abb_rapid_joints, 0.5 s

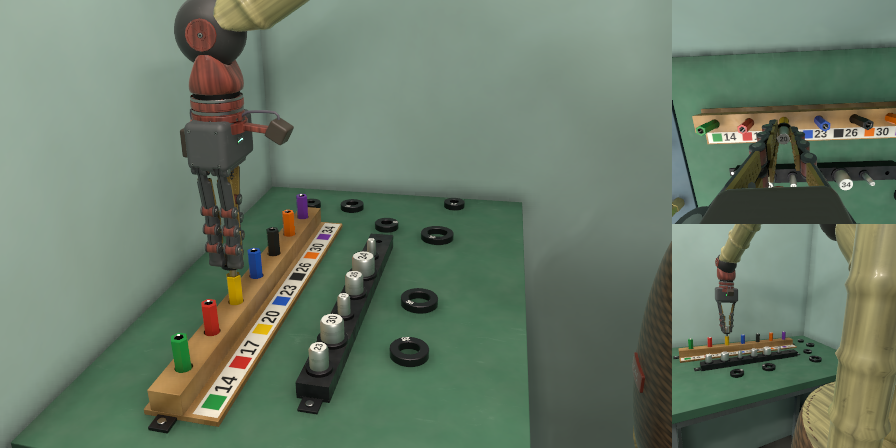R joints -9 41 9 71 0 57 9, 751 117 917, 2 1 -100, 0 -100 -1, 18. Torso joints 165. Camera 419 789 1268, 24 -88 -40, -97 -25 -3
MoveAbsJ [-9.0,40.6,9.1,71.4,0.3,57.4,8.9], vmax, fine, tool0;
g_MoveTo 17.9;
Set_torso [164.6];

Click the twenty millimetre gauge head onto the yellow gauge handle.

MoveAbsJ [-9.1,42.5,10.1,70.9,0.3,55.2,9.0], vmax, fine, tool0;
g_MoveTo 9.3;
